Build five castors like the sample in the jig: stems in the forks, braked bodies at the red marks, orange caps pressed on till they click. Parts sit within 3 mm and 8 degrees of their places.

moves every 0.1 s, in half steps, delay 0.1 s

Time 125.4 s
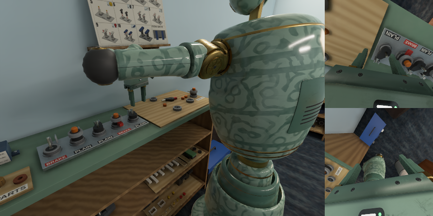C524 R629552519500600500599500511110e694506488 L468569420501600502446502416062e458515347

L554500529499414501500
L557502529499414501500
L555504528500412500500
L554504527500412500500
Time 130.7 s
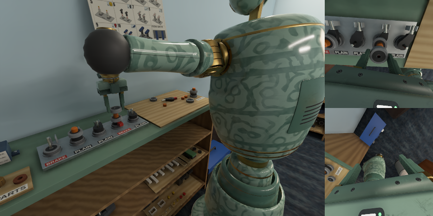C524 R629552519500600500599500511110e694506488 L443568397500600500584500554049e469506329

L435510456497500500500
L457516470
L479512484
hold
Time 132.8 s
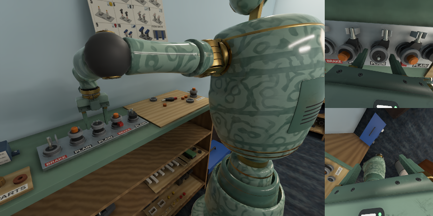C524 R629552519500600500599500511110e694506488 L428580388500600501584500554062e469507329

L520448520500528500500e501504499
L535464542501556499500
L544480556500574497500
L550492561499584499500
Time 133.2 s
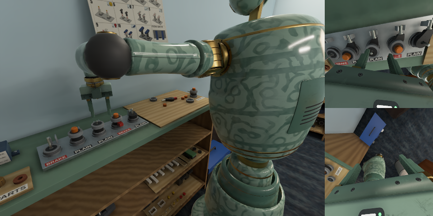C524 R629552519500600500599500511110e694506488 L433570394500600501596500527052e469508329

L555498562500586500500
L555500562501586499500
L553500564500586497500
L553500564500586497500
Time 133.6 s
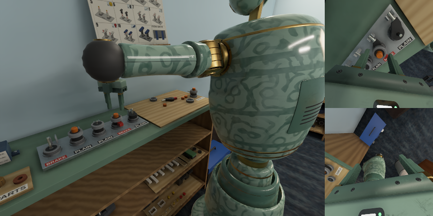C524 R629552519500600500599500511110e694506488 L445569407500600501593500463052e465510335

L553498564501586499500
L555498562500586500500
L553498561500586500500
L552500562500586497500
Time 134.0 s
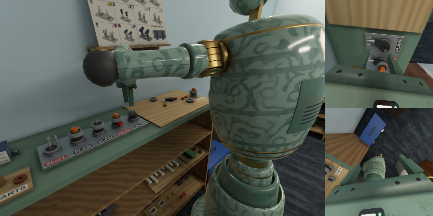C524 R629552519500600500599500511110e694506488 L457569421500600500550500413052e458516346

L552502562500586497500e478516569
L553502564501586499500e483516573
L552504562501584499500
L553508561501584499500
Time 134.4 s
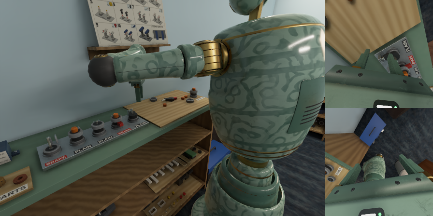C524 R629552519500600500599500511110e694506488 L468569435501600499486499401052e454520362

L553508561500586500500
L553510561500586500500
L553512561501586499500
L553514561501586499500
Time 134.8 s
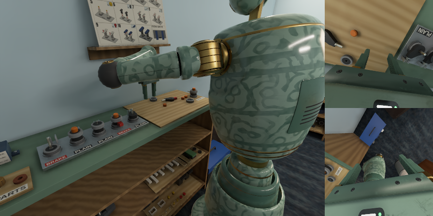C524 R629552519500600500599500511110e694506488 L480572448500600499428499431052e453527380

L553514561501586499500
L553514561501586499500
L553514561501586499500
L550512561501586499500
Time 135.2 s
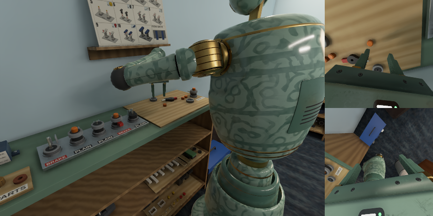C524 R629552519500600500599500511110e694506488 L492575462500600499401500490052e457534397

L550512561501586499500
L553514561501586499500
L553514561503586500500
L550514558501582501500e557542559
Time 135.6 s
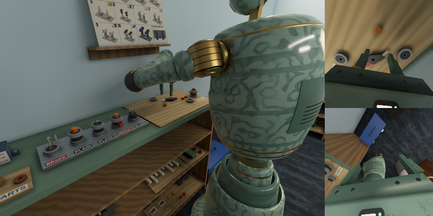C524 R629552519500600500599500511110e694506488 L503578476500600499415500553052e466541414

L538522542500562500500
L523528523501538499500
L508518509501516499500
L501506501501504501500
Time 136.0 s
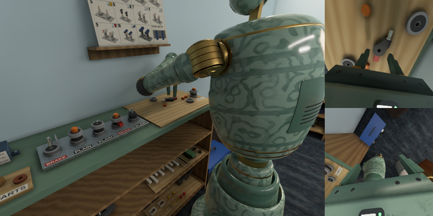C524 R629552519500600500599500511110e694506488 L511583484500600500443501582052e476550423

hold
hold
L500514497500500500500
L500528497500502500500
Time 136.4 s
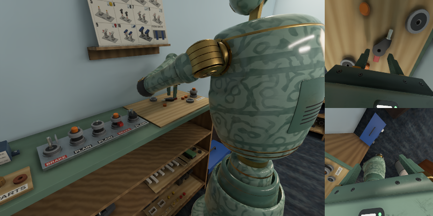C524 R629552519500600500599500511110e694506488 L511583484500600500444500583052e477551423

L500528497
L500520497500500500460
L500510497500500500460
L500504497500500500461
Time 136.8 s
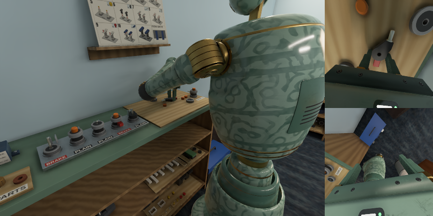C524 R629552519500600500599500511110e694506488 L511588483500600500445500583039e479555421

hold
L500498497
L497478497500496500500
L491454492500490500500
L471452466500462500500
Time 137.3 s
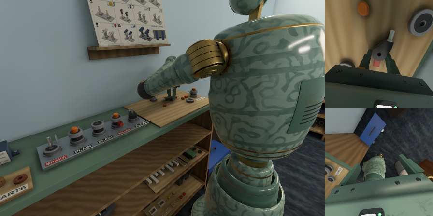C524 R629552519500600500599500511110e694506488 L510585483500600500443500582039e478553421

L445464438500432500500
L432476423500416500500e435462420
L430480419500410500500e441464410
L430482419500410500500e448460405
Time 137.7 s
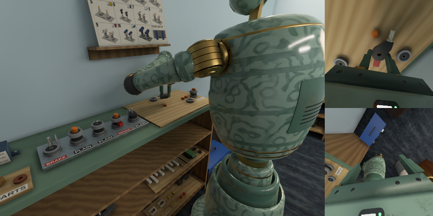C524 R629552519500600500599500511110e694506488 L498578470500600501410499543039e465544411

L429482418500410500500e455456401
L429480418497410500500e463456400
L429480418497410500500
L429482420499410501500
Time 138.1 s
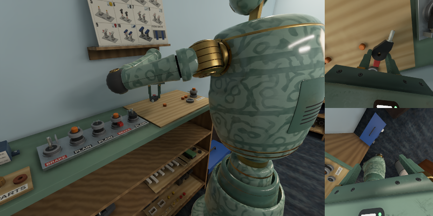C524 R629552519500600500599500511110e694506488 L483575453500600500403500477039e455535389

L430482419499412501500
L429480418499412501500
L429480420500412500500
L429482420500412500500
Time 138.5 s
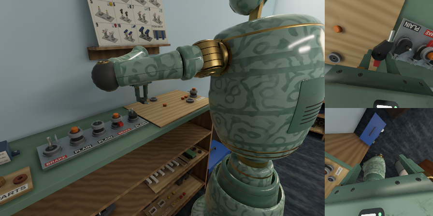C524 R629552519500600500599500511110e694506488 L467571435500600500439500421039e453525366

L430486419499412501500
L430488419499412501500
L430490419499412501500
L430494419499412501500
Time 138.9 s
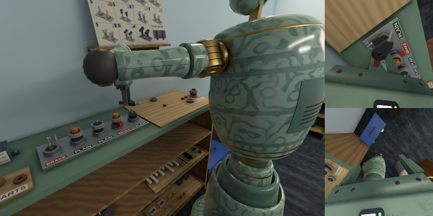C524 R629552519500600500599500511110e694506488 L451568418501600500503500400039e458516347

L430498419499414501500
L429498420499414501500
L430500419499412501500e525476466
L430500419500412503500e522482472
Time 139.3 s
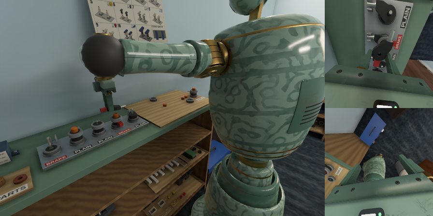C524 R629552519500600500599500511110e694506488 L436568400501600500565499424039e465508335

L430498419500412503500e520488475
L430498419499412501500e512486487
L430500419499414501500e507484495
L432500420497414503500e504490498
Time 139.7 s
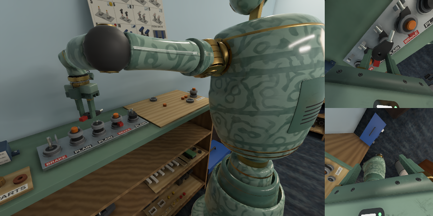C524 R629552519500600500599500511110e694506488 L420568382501600500598499481039e469504330

L430498422497412503500e496502504
L430500422499412501500
L432502423500416503500
L447510439500434503500
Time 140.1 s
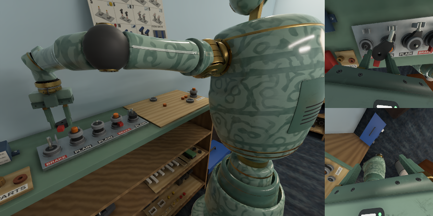C524 R629552519500600500599500511110e694506488 L404568365501600500588499547039e468504331

L465518461499456501500
L482514481499478501500
hold
hold
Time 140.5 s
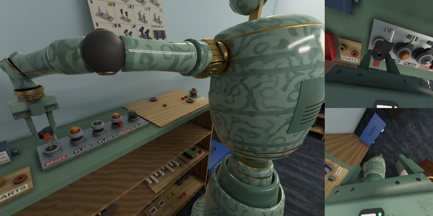C524 R629552519500600500599500511110e694506488 L397571357500600500571500570039e466506334

hold
L501504501501502501500
L499510501503504500500
L499514501
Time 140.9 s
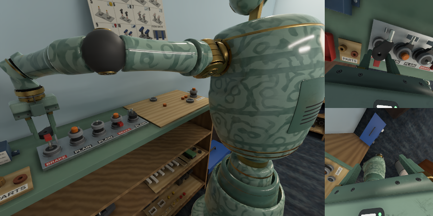C524 R629552519500600500599500511110e694506488 L397572358499600501572500570039e466506334

L500520500501500501500
L501528499
L501536499
L500538500
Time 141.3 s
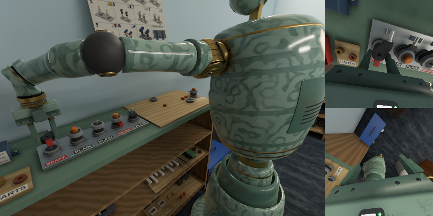C524 R629552519500600500599500511110e694506488 L397577358499600502572499569039e465507334

L500532500
L500522500
L501514499500500500513
hold
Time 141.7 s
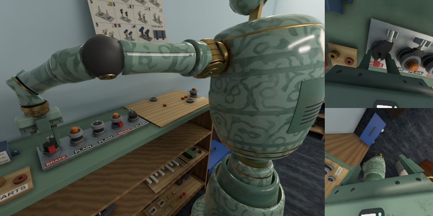C524 R629552519500600500599500511110e694506488 L397584358499600502572499569039e464509336

hold
hold
hold
L500500500
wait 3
L500470500
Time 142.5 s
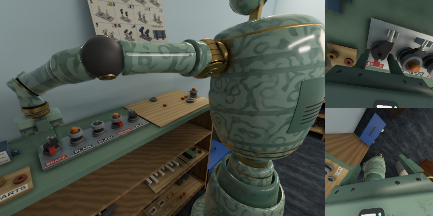C524 R629552519500600500599500511110e694506488 L397585358499600502572499569052e464509336

L501440501500500500510
L510428509
L523432523500502500500
L547458547501502501500
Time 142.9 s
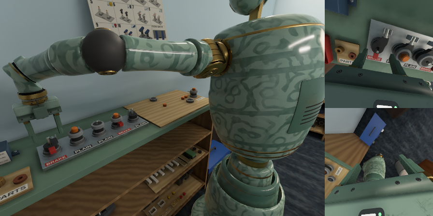C524 R629552519500600500599500511110e694506488 L399572360499600502572499569062e466506334

L568486568503504503500e524478473
L577498579
L578500581503504500500
L578502581504504501500
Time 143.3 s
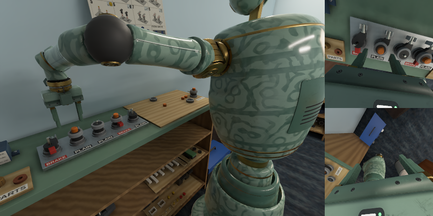C524 R629552519500600500599500511110e694506488 L413569374497600503574500567062e471500329

L578500581504504501500
L578500581504504501500e495502506
L577500582503504500500e488510511
L577500582503506500500e481514518
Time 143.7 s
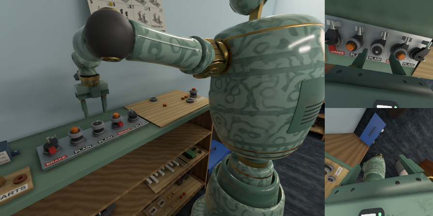C524 R629552519500600500599500511110e694506488 L430568392495600505576501565062e472498329

L577500582504506501500
L573502586504504501500
L567506590504504501500
L562510593503504500500
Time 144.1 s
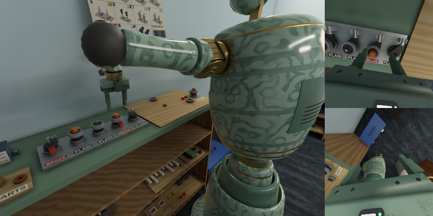C524 R629552519500600500599500511110e694506488 L447568410494600507578500562062e466502334

L556510596503504500500
L550512601504504501500
L544514601504504501500e470590602
L541516601503504503500e481576609
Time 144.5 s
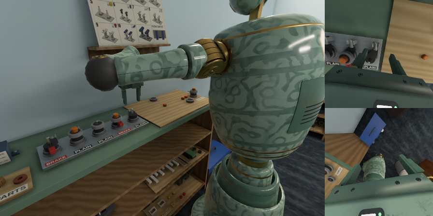C524 R629552519500600500599500511110e694506488 L459571431494599509580500560062e457520351

L543516602503504503500
L543516602503504503500
L541516601503504503500
L541516601504504501500
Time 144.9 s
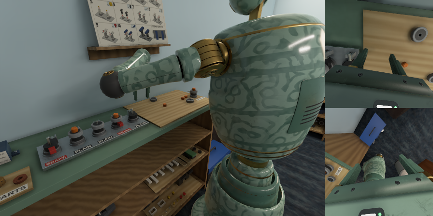C524 R629552519500600500599500511110e694506488 L468574454492599510582500557062e454535376

L541516601504504501500
L541516601506504503500
L540516597506504503500
L530524572503504503500
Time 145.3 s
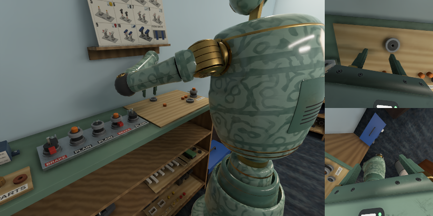C524 R629552519500600500599500511110e694506488 L477578476491599513584500555062e459541399

L518530543
L508522518
hold
hold
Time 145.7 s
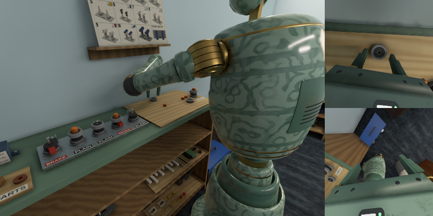C524 R629552519500600500599500511110e694506488 L480582485490599514584501554062e465545409

hold
hold
hold
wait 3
L500516500
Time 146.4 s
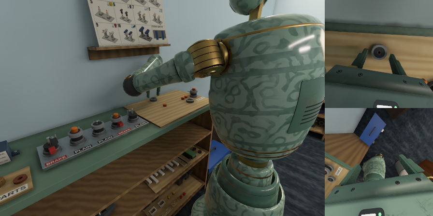C524 R629552519500600500599500511110e694506488 L480582485490599514584500554062e465545409

L501530501e510526498
L501530501
L500520500
L499508499
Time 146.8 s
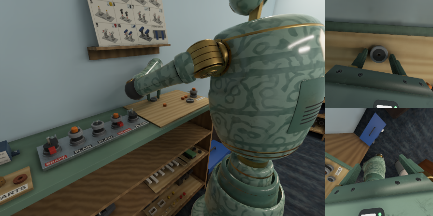C524 R629552519500600500599500511110e694506488 L480588485490599514584500554062e466549409

hold
hold
L500500500500500500460
L500500500500500500460
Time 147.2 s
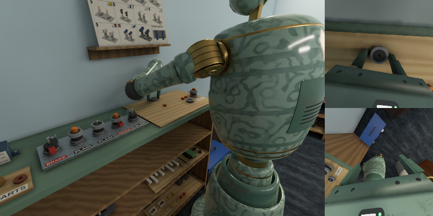C524 R629552519500600500599500511110e694506488 L480588485490599514584500554057e466549408

L501498499500500500460
L501498499500500500490
L500494500500500500490
L499474499500500500490
L495454490
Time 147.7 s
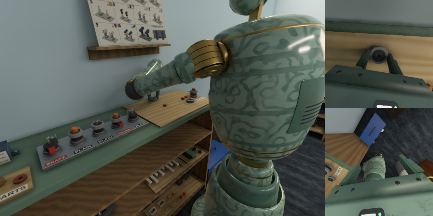C524 R629552519500600500599500511110e694506488 L480587485491599514584500554049e466549408

L481454461
L465464431
L454474413
L452480406
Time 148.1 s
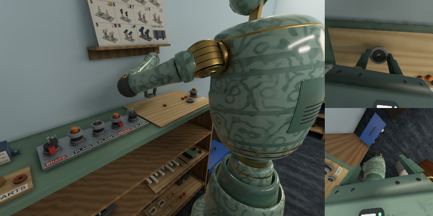C524 R629552519500600500599500511110e694506488 L475579475490598515584500554049e461543401

L452480406
L452480406e483474402
L452480406
L452480406
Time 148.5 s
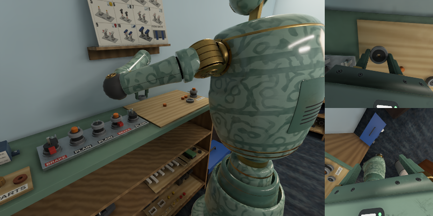C524 R629552519500600500599500511110e694506488 L464574455490598515584500554049e455537380

L452480406
L451480408
L452480409
L451480408
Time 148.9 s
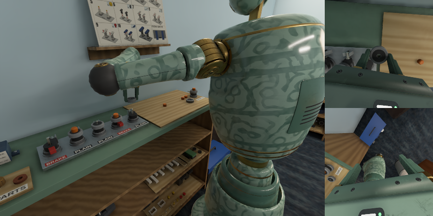C524 R629552519500600500599500511110e694506488 L453571435490598515584500554049e455526357

L449484409
L445486411
L441490413
L440494414
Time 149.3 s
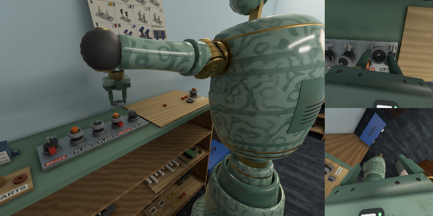C524 R629552519500600500599500511110e694506488 L442568415490598515584500554049e463505339

L439496416
L436498416
L434500417499500499500e521492476
L436500419e514502481
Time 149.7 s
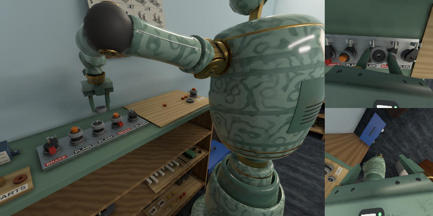C524 R629552519500600500599500511110e694506488 L428567397491598515584500554049e471495331

L436500419
L436500419
L436500419
L436500419
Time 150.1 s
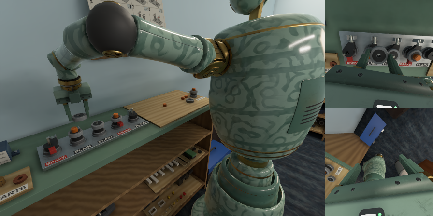C524 R629552519500600500599500511110e694506488 L413568379491599515584499554049e473496327

L436500419
L439502421
L453512439
L470520462
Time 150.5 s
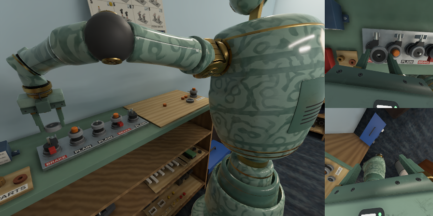C524 R629552519500600500599500511110e694506488 L399568362491598515584499554049e471499328

L485514484
L496504496
hold
hold
L501500501
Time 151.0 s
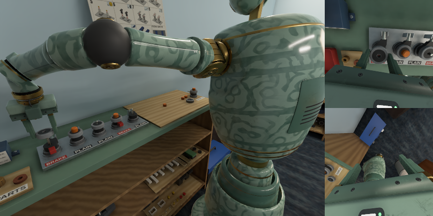C524 R629552519500600500599500511110e694506488 L396571359491599514584500554049e470502330

hold
L500502500
L500508500503500500500
L501514501
L501518501501500501500
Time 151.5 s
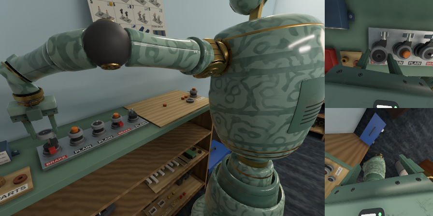C524 R629552519500600500599500511110e694506488 L396572359491598515584500554049e469502330

L500522500
L500530500
L500528500
L501522499
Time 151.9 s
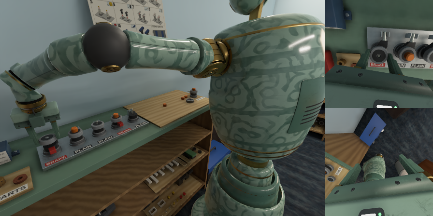C524 R629552519500600500599500511110e694506488 L396578359490598516584500554049e469504330

L501512499500500500513
hold
L500500500
hold
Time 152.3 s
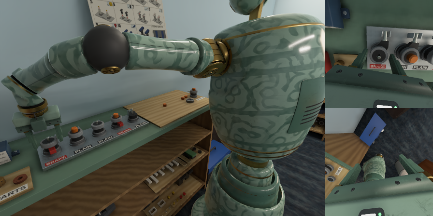C524 R629552519500600500599500511110e694506488 L396581359490598516584500554062e468504331

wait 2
L500472500
L503446503
L524444516
L546458536499500499500e524474479
